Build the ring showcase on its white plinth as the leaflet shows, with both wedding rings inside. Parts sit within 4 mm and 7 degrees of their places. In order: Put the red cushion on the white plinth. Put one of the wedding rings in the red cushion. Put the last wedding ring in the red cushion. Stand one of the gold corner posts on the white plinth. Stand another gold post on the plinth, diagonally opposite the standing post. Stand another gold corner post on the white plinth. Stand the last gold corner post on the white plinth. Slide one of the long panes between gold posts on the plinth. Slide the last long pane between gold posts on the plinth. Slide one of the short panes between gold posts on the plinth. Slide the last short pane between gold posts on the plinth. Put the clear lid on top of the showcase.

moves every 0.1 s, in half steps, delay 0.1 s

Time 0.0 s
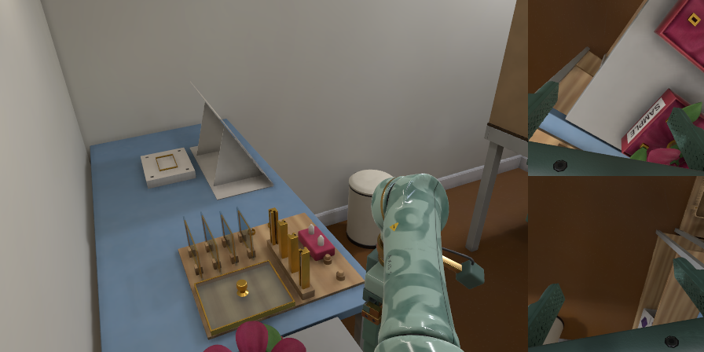C530 R628621417500600500429500429110e697573439 L540629355501600499429500429110e530584285

hold
R502494499 L502494499e500486497
R502480499e503472495 L502480499e503458495
R502462499501500502500e505448491 L502462499501500502500e508432494
R502448496e506436488 L502446499e511420494
R502442496e506434488 L503440498e512420496
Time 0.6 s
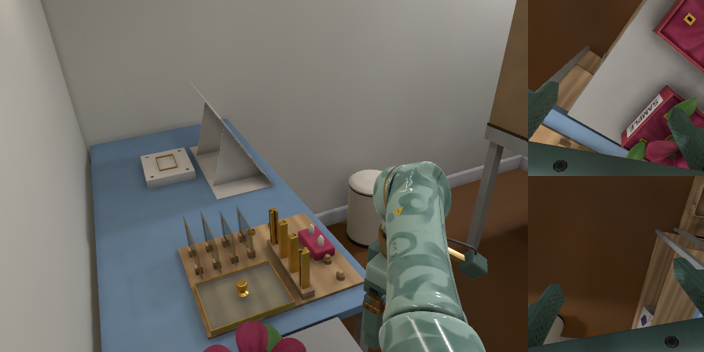C530 R628616417500600501429500429110e698568438 L540624355500600499429499429110e531576284

R502444499e504436489 L502444499e512426496
R500452500e504444489 L500454500e510438497
R500458500e503450490 L500458500e510446500
R500460500e503452490 L500460500e510448500
R500464500e501452492 L500462500e510448500
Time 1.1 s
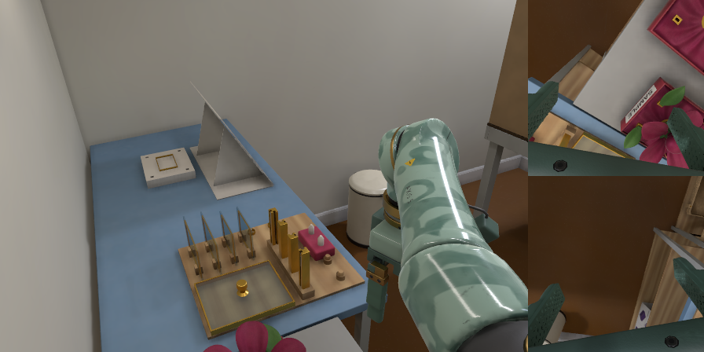C530 R628603417500600501429500429110e699552435 L540610355500600499429500429110e534558283

R500472500e501454492 L500470500e510454500
R500486500499500498500e501472494 L500486500499500498500e506470498
Re499490498
hold
hold
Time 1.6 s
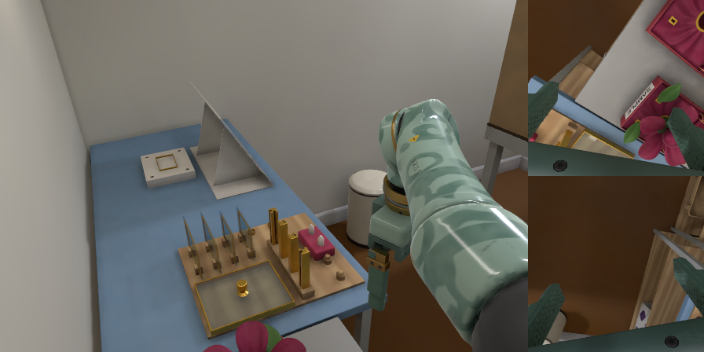C530 R628598417501600500429501429110e699543433 L540606355501600499429500429110e536549284

hold
hold
B500498501
B501495505
B502491509
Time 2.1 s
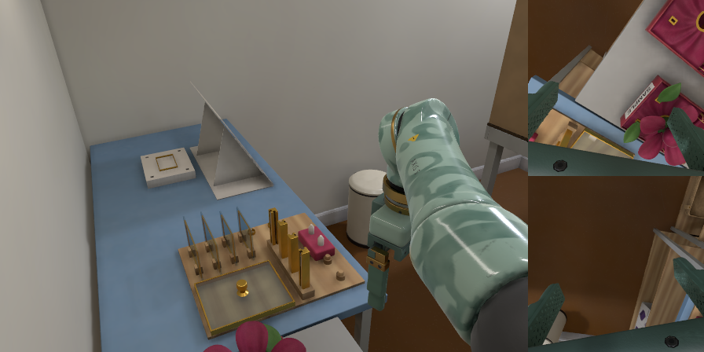C530 R628598417501600500429501429110e699543434 L540606355501600499429500429110e536549284

B503487513
B504483517
B505478521
B505474525
B506470529
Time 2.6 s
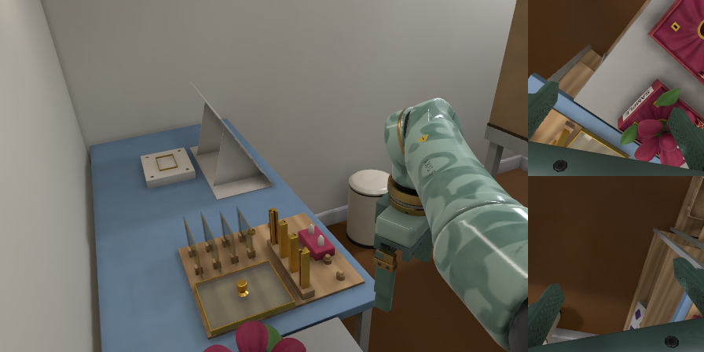C530 R626598422501600500433501426110e696543442 L542606355501600499433500426110e541549284

B508467532
B509463536
B509460540
B510456543
B511453546
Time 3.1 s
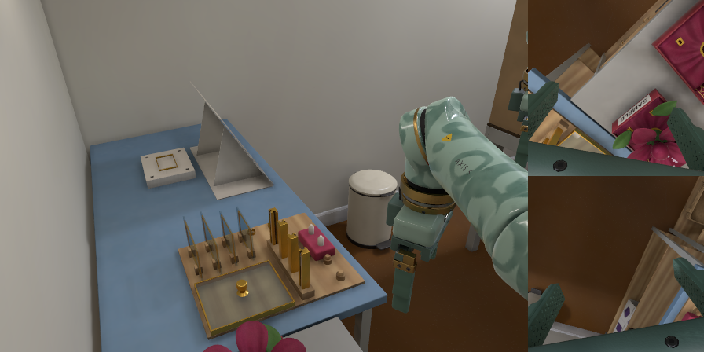C530 R621598432501600500443501418110e689543461 L546606356501600499443500418110e554549284

B513449549
B513446552
B514444555
B515441558
B516439560
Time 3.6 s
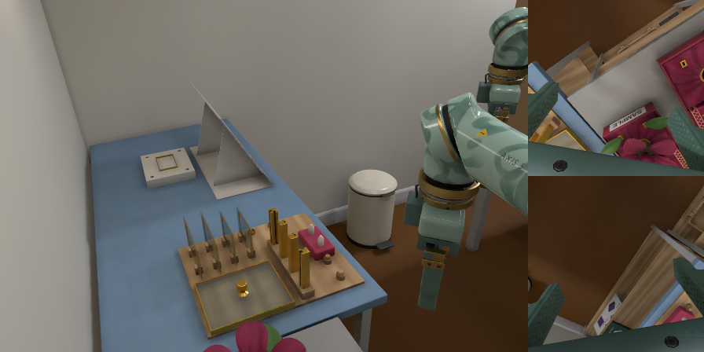C530 R611598448501600500461501408110e673543487 L553606358501600499461500408110e573549289

B516437562
B517435564
B517432566
B518431568
B518430569
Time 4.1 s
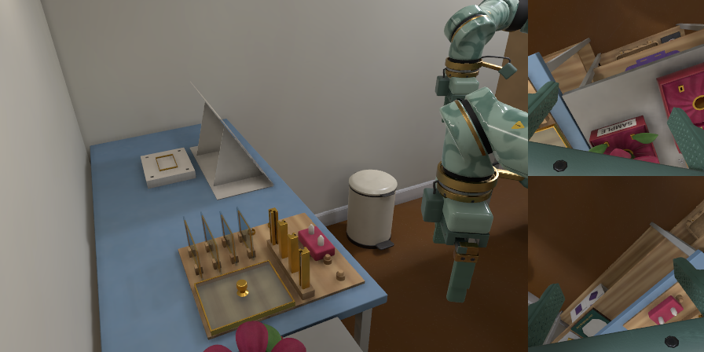C530 R595598463500600501483501401110e647543515 L559606362501600500483500401110e595549299

B519428571
B519428571
B520427572
B519427571
B519426572
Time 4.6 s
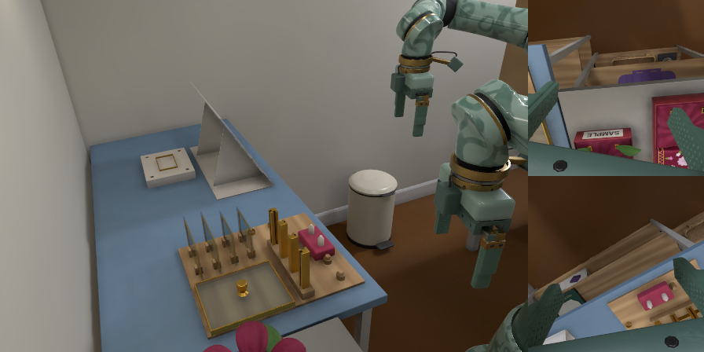C530 R574598474500600501509501400110e611543538 L566606368501600500509500400110e616549316

B519427572
B520427572
B519428571
B519428571
B519429570
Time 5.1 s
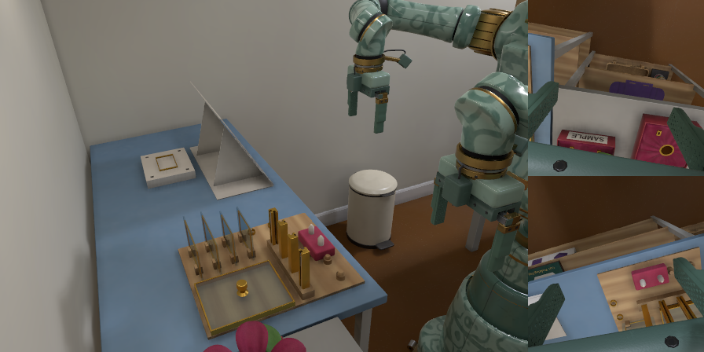C530 R551598480500600501535501406110e570543551 L570606375501600500535500406110e633549339

B518430568
B518432566
B517433565
B517435564
B516438561
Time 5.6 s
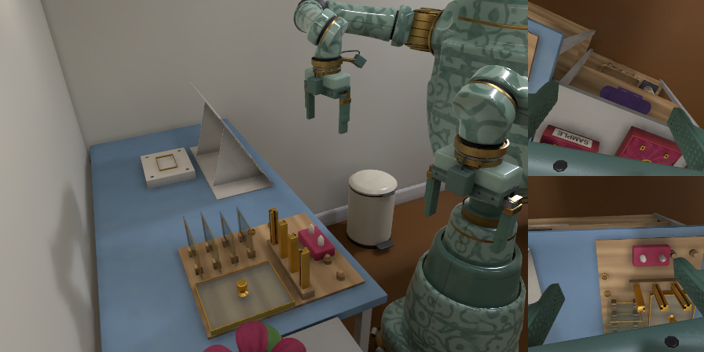C530 R528598481500600501557501418110e528543554 L573606383501600501557500418110e642549364

B515440559
B514442557
B514444555
B513448551
B512451548
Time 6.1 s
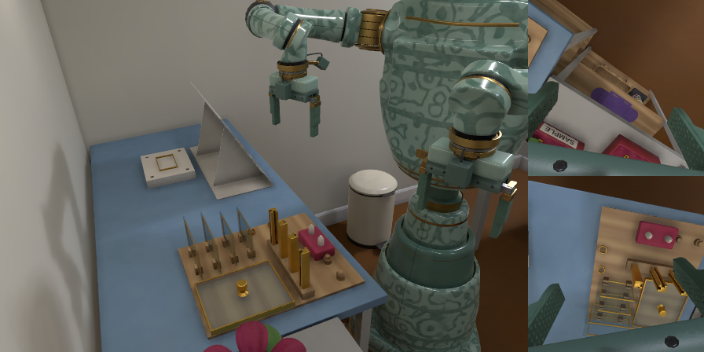C530 R511598476500600501572501430110e493543547 L573606390501600501571500430110e645549386

B511454545
B510457542
B509461538
B508464534
B507468531
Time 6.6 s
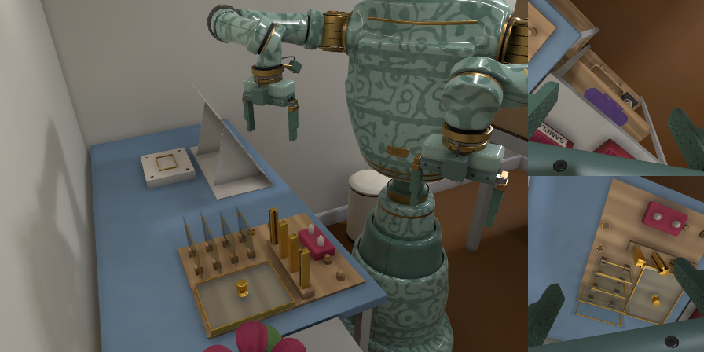C530 R496598470500600501583501444110e468543538 L573606395501600501582500443110e644549403

B506472527
B506476524
B505480519
B503484515
B502488511
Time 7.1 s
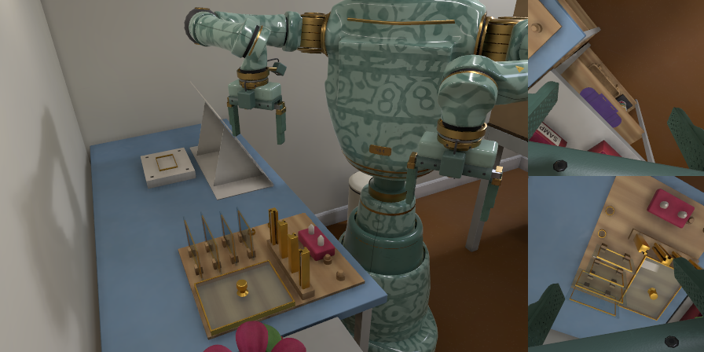C530 R488598466500600501587501451110e454543530 L572606398501600501587500451110e642549413

B501493507
B501497503
hold
hold
hold
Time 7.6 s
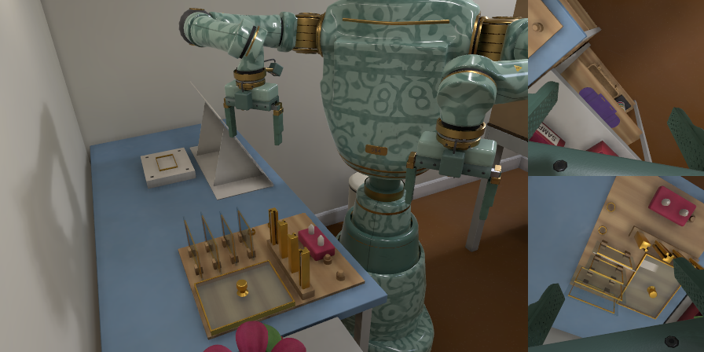C530 R487598465500600501588501453110e451543528 L572606398501600501588500453110e641549415

hold
R512510497500504500500
R520522492500512500468
R526530490500522500500
R524530490500530500500
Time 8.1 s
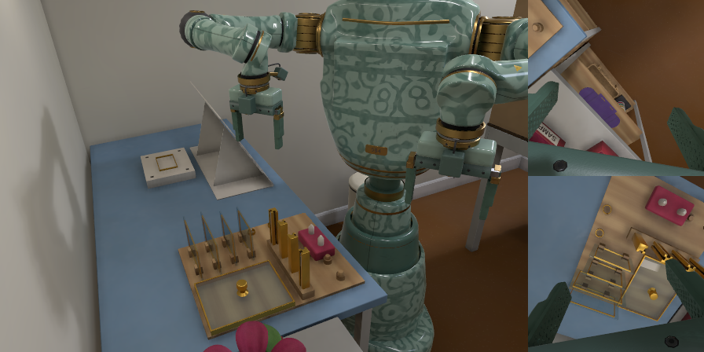C530 R490601464500600501585501448081e451544526 L572606399501600501588500452110e641549415

R523528493500534500500
R521526494500538500500
R519524494500538500500
R519524493500538500500
R519522493498538501500
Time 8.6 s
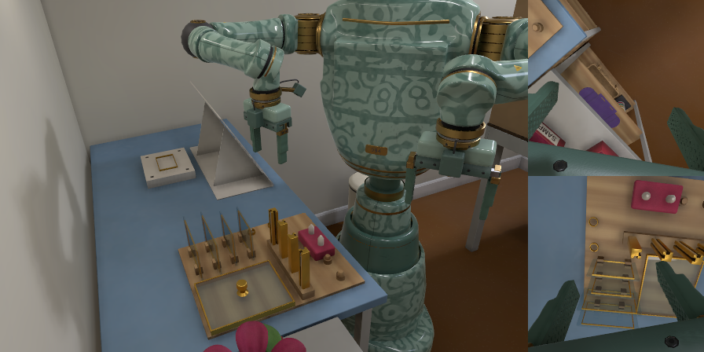C530 R496608462500600501564501423078e453550521 L572606399501600501588500452110e641549415

R519524493498538501500
R519524494500538500500
R519524494500538500500
R519522494500538500500
R519522493499538498500
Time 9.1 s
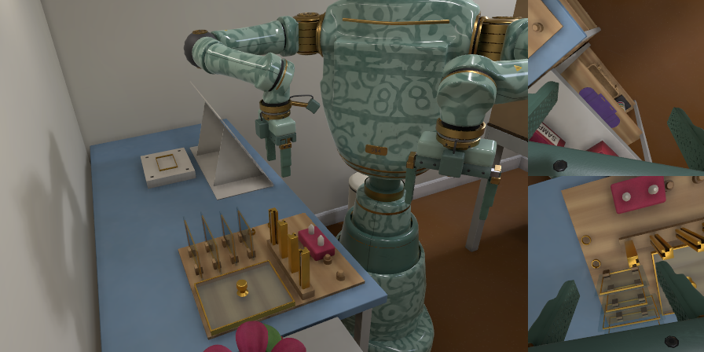C530 R500614460500600501537501407078e454555517 L572606399501600501588500452110e641549415

R519524494499538498500
R519524494498538501500
R519524494500538500500
R519524493500538500500
R519522493500538500500
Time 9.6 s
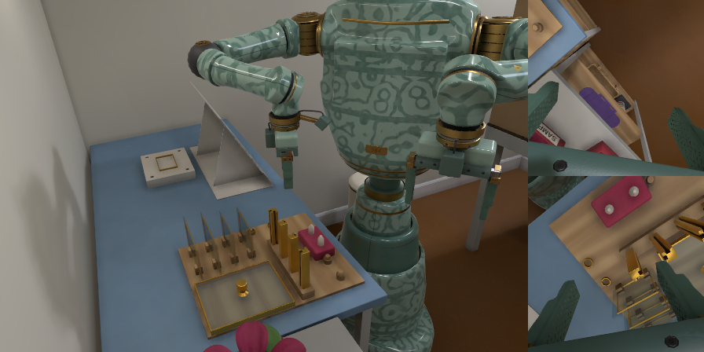C530 R506621458500600501499501400078e457561513 L572606399501600501588500453110e641549415

R519522493500536500500
R519524494500536500500
R519524494498538501500e513534489
R519524494498538501500
R519524493500538500500
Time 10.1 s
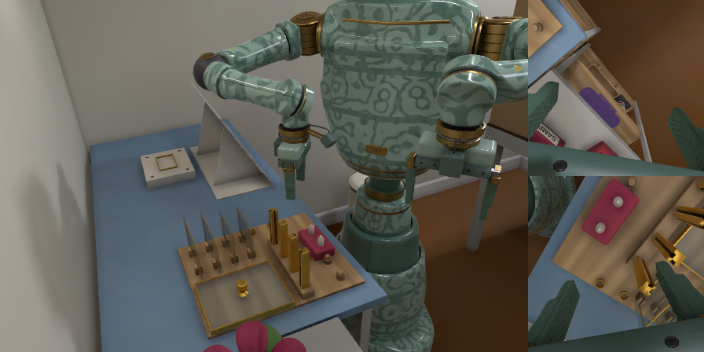C530 R511628456500600500465500406078e460568509 L572606399501600501588500453110e641549415

R517524493500538500500
R517526493500538500500
R517526495500538500500
R516526496498538501500
R515526494498538501500
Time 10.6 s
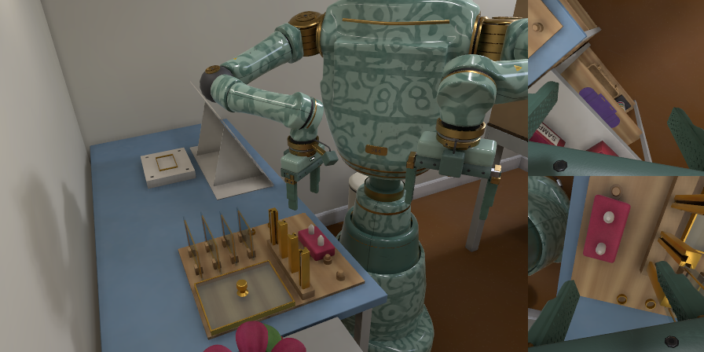C530 R515635454500600501434501424078e463575506 L572606399501600501588500453110e641549415

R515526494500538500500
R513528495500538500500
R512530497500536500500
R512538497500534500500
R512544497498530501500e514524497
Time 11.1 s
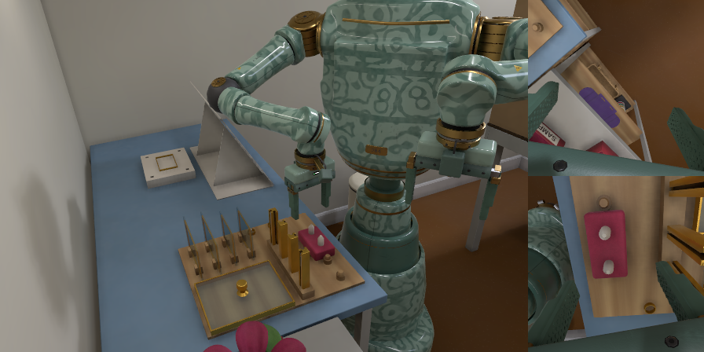C530 R519642453500600500414500448078e467583505 L572606399501600501588500453110e641549415

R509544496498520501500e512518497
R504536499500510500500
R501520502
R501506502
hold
